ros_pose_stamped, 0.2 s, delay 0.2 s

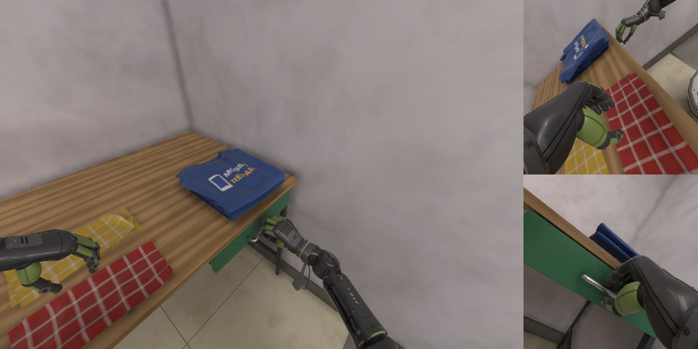R 562 -10 713, 55 65 -53, 33 41 85, 15, tips 15 32 125, 21 61 126, 4 64 126, -12 64 121, -28 65 109. L 318 388 882, 0 1 -100, -75 67 1, 44, tips 15 -18 124, 21 -76 125, 4 -77 125, -12 -77 121, -28 -79 109. Base. Head 0 36. Camera 108 2 1295, 81 0 -59, 0 -100 0
right_pose: {position: {x: 0.5622, y: -0.0102, z: 0.7130}, orientation: {x: 0.298, y: 0.821, z: 0.455, w: 0.172}}
right_gripper: {position: 0.0155}
right_thumb: {thumb_x: 0.0152, thumb_y: 0.0321, thumb_z: 0.1246}
right_index: {index_x: 0.0210, index_y: 0.0611, index_z: 0.1257}
right_middle: {middle_x: 0.0040, middle_y: 0.0641, middle_z: 0.1257}
right_ring: {ring_x: -0.0122, ring_y: 0.0642, ring_z: 0.1214}
right_little: {little_x: -0.0276, little_y: 0.0648, little_z: 0.1090}
left_pose: {position: {x: 0.3182, y: 0.3885, z: 0.8821}, orientation: {x: -0.409, y: 0.913, z: 0.005, w: 0.003}}
left_gripper: {position: 0.0438}
left_thumb: {thumb_x: 0.0148, thumb_y: -0.0176, thumb_z: 0.1241}
left_index: {index_x: 0.0211, index_y: -0.0762, index_z: 0.1253}
left_middle: {middle_x: 0.0037, middle_y: -0.0766, middle_z: 0.1251}
left_ring: {ring_x: -0.0123, ring_y: -0.0766, ring_z: 0.1213}
left_little: {little_x: -0.0278, little_y: -0.0786, little_z: 0.1090}
base: {forward: 0.0000, left: 0.0000, turn_left: 0.000}
head: {pan: 0.000, tilt: 0.628}

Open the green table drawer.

right_pose: {position: {x: 0.5620, y: -0.0101, z: 0.7133}, orientation: {x: 0.297, y: 0.821, z: 0.455, w: 0.172}}
right_gripper: {position: 0.0000}
right_thumb: {thumb_x: 0.0153, thumb_y: 0.0387, thumb_z: 0.1242}
right_index: {index_x: 0.0211, index_y: 0.0579, index_z: 0.1251}
right_middle: {middle_x: 0.0040, middle_y: 0.0547, middle_z: 0.1253}
right_ring: {ring_x: -0.0122, ring_y: 0.0564, ring_z: 0.1214}
right_little: {little_x: -0.0275, little_y: 0.0566, little_z: 0.1090}
left_pose: {position: {x: 0.3180, y: 0.3886, z: 0.8821}, orientation: {x: -0.409, y: 0.913, z: 0.005, w: 0.003}}
left_gripper: {position: 0.0440}
left_thumb: {thumb_x: 0.0149, thumb_y: -0.0174, thumb_z: 0.1241}
left_index: {index_x: 0.0211, index_y: -0.0766, index_z: 0.1253}
left_middle: {middle_x: 0.0037, middle_y: -0.0767, middle_z: 0.1251}
left_ring: {ring_x: -0.0123, ring_y: -0.0766, ring_z: 0.1212}
left_little: {little_x: -0.0278, little_y: -0.0787, little_z: 0.1090}
base: {forward: 0.0000, left: -0.0001, turn_left: 0.000}
head: {pan: 0.000, tilt: 0.630}
